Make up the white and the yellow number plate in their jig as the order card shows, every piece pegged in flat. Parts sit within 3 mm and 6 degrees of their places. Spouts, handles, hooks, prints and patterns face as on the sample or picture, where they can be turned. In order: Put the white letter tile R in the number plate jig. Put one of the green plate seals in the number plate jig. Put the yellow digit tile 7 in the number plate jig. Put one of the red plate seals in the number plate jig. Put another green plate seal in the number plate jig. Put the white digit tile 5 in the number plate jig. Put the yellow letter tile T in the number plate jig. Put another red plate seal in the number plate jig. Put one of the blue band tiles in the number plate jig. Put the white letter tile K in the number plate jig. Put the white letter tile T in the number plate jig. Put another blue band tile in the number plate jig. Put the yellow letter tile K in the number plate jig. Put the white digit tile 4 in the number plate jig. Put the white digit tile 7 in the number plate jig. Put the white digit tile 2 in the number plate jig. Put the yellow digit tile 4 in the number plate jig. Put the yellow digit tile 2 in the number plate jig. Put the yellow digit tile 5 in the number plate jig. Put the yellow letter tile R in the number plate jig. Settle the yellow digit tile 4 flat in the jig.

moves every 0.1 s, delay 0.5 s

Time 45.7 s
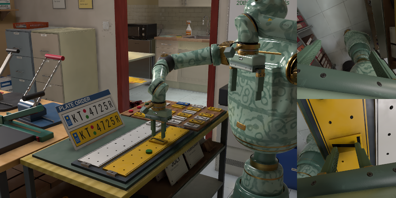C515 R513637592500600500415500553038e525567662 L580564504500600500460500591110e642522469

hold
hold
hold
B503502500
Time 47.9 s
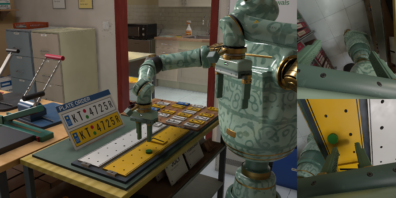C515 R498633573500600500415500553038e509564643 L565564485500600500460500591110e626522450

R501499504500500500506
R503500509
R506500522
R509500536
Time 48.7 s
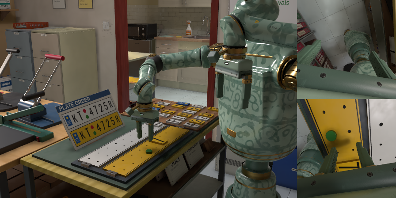C515 R499633576500600500415500553044e510564645 L565564485500600500460500591110e627522450

R505502564
R502502564
R498501564501501500500
R495501564
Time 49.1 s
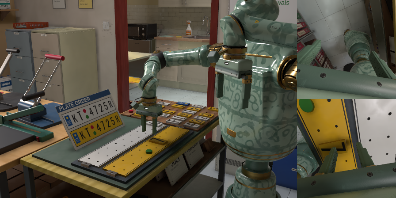C515 R504633598500600499415500553044e515563665 L565564485500600500460500591110e627522450

R491501564
R488501563500500500500
R485501561
R482501561
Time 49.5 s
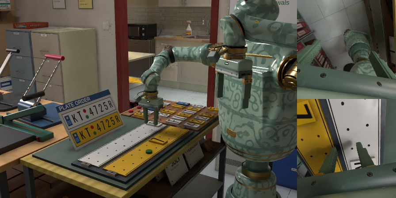C515 R505633627500600499415500553044e531559688 L565564485500600500460500591110e627522450

R479501560
R476501559
R473501558
R471502556
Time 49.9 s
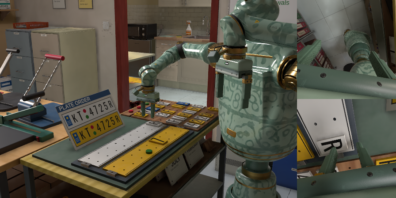C515 R502634651500600500415500553044e548555701 L565564485500600500460500591110e627522450

R470505552500500501500
R472509545
R478511533501500501500
R486511519
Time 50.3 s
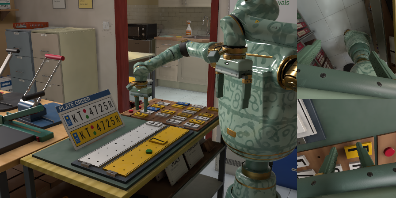C515 R491634681501600500415501553044e554553704 L565564485500600500460500591110e627522450

R493509508
R497506502
hold
R500501499
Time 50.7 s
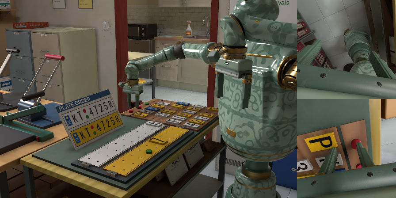C515 R480637703501600499416501553044e548556701 L565564485500600500460500591110e627522450

hold
hold
hold
hold
